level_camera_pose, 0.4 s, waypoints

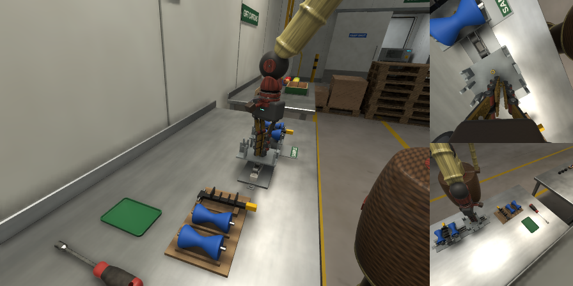R 171 332 635, 0 100 0, 63 0 -78, 6. Base. Camera 411, 1 44 90, 100 -3 0
R543583409500600500563500422006 B500500500

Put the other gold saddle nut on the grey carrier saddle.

R543583409500600500483500401000 B500501500
